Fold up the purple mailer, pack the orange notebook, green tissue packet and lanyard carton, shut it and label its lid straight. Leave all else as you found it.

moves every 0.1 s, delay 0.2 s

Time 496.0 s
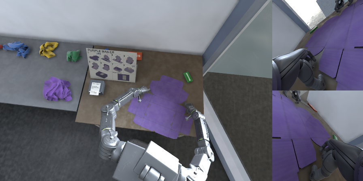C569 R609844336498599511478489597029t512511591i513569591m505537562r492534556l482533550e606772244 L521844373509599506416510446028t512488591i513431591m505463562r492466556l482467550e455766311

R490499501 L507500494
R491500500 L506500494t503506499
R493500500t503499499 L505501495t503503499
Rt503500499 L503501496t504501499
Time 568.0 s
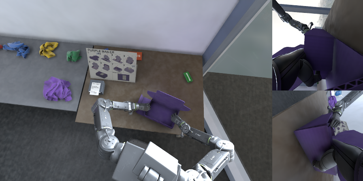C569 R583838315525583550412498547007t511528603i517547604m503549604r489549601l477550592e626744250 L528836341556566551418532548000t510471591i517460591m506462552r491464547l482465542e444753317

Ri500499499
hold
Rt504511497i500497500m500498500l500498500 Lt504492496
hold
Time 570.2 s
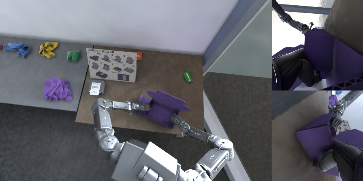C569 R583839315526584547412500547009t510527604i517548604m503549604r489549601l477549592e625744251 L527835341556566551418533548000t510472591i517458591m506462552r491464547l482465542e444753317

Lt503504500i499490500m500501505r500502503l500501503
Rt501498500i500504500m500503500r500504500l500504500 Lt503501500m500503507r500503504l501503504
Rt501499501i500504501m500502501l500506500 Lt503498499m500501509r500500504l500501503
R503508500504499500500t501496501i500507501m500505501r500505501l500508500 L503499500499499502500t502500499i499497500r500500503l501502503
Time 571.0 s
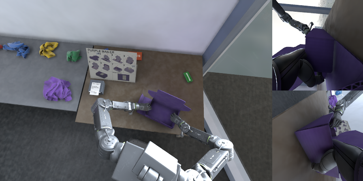C569 R583840315525585547412500547025t512521604i517558605m503558605r489559602l477561592e625744251 L528835341554567551417532547009t514476590i515446592m505464563r491466553l482468548e443753317

R497468499486499508500t500493500i500507500m500507500r500507500l500507500 L502474490489493518500t500504500i500497500m500500497l500500501
R496467498484499507500t501500500i501500500m500501500r500499500l501500500 L497474492489494517500t500501500i500499500
R496466499483500508500t500495500i500505500m500505500r500504500l500504500 L486478500487495515500t500503500i500497500
R496464500481500509500t500499500i500501500m500501500r500500499l500501500 L474482509484496513500t500501500i500499500m500501499l500499501e487490499
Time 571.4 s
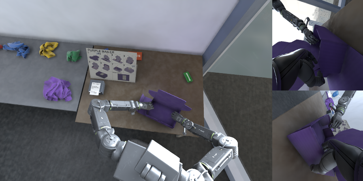C569 R584833316518591537411498546036t512515604i517564605m503563605r489564602l477566592e627736253 L529829340536580548409520536015t514480590i514442592m505463565r492466555l482468549e435754313

R491466502480501509500t500494500i500506500m500506500r500506500l500506500 L462488514480498509500t500503500i500497500
R483469504481502509500t500498500i500501500m500502500r500502500 L454491516477500505500t500501500i500499500
R468478509484504508500t500494500i500505500m500505500r500506500l500505500 L449492517475501502500t499502500i499498499
R454489513487506507500t500498500i500501500m500501500r500501500l500503499 L446493518475502500500t500501500
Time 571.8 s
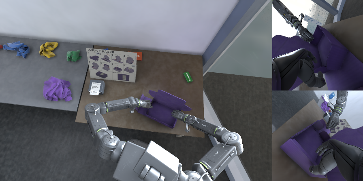C569 R582824315510597522411499546042t512512605i518567605m503567605r489566602l477569592e627723259 L524824341522590538405511530017t514482590i514440592m505463563r492466555l482467550e430754309

R450503515490506505500t500494500i500506500m500505500r500506500l500503499 L445493518474503500500t500502500i500498500
R455515514493506504500t500490500i500510500m500510500r500510500l500506497 L446494519474503499500i500499500
R468528510t500485500i500515500m500515500r500512500l499512495 L458494515479502499500
R482539505t500486499m500515500r500512500l500511495 L474496509
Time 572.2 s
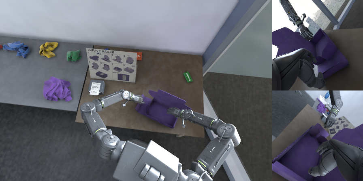C569 R570818318501600504414499551052t512507605i518571605m503571605r489572602l477574592e619718269 L506822346518598510405515527021t514484590i514437591m505464563r492466555l482467550e425750309

R492546501i500508499
R498550498r500506500l500505497
R500543498
R501533498l499502499
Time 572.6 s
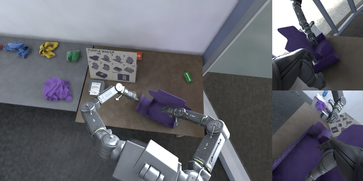C569 R562829321499600500415500553081t512491604i518587605m503589606r489586602l477585587e612727274 L495821350520598492406521526022t514485590i514437591m505464563r492466555l482467550e426750309

R501523498
R501517499
R501512499
R501511498
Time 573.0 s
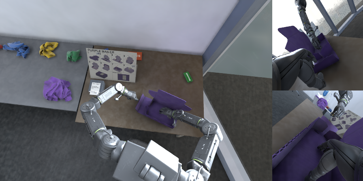C569 R562840321499600500415499553081t512490603i518587605m503590605r489590602l476588585e609739272 L495821350519598491406521526022t514485590i514437591m505464563r492466555l482467550e426750309

hold
Rt501500500i500503499
Rm500499502
Ri500503499m499500502
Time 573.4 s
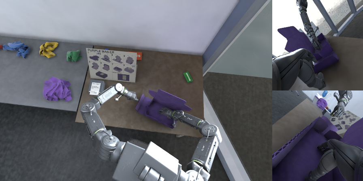C569 R562841321498600502416497554081t512489603i518587605m504590604r489590602l476588586e609741271 L495821349519598492406521526022t514485590i514437591m505464563r492466555l482467550e426750310

hold
Ri500499500
Rm499500503
Rt501501500
Rt501502500
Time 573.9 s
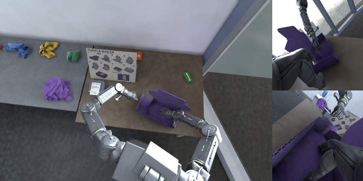C569 R562841321498600502416497554081t512489603i518590604m504590604r489590602l476588586e609741271 L495821349519598491406521526022t514485590i514437591m505464563r492466555l482467550e426750310

hold
Rm498500502
Rt501502501
Rt501503501
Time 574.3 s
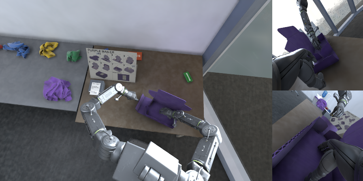C569 R562841321498600502416497554081t513489602i518589604m504590605r489590602l476588586e610741271 L495821349519598491406521526022t514485590i514437591m505464563r492466555l482467550e426750310

Rt502504501 L503499499500497501500
R500509498t502505501 L508498497500489502500
Rt502506501m497499502 L513497496500482502500
R500508498498500499500t502506501 L517497494500477502500e486489495
Rt502505501 L518496494500474503500
Rt502504501 L518496494501474503500
